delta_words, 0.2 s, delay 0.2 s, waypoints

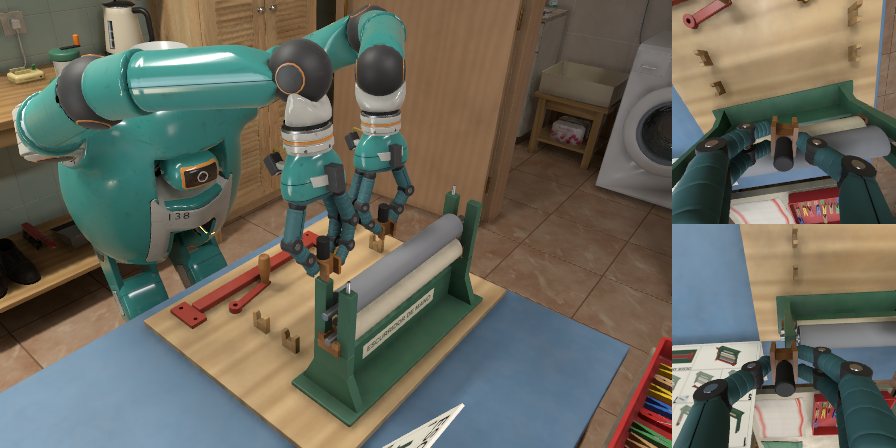R -6 408 574, 12 99 -11, 66 1 75, 22, tips 0 -20 145, 12 20 147, -12 20 146. L 87 455 750, 7 99 -12, 84 0 54, 22, tips 0 20 145, 12 -19 146, -12 -19 146. Base. Camera 671, 1 53 85, 100 -3 0

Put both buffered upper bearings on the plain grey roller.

R right 18 up 6 near 5 tipnear 1 close 15t500513495i500488495m500488496 L right 82 up 47 away 40 ccw 8 close 14t500482493i500515495m500515495 B499500500
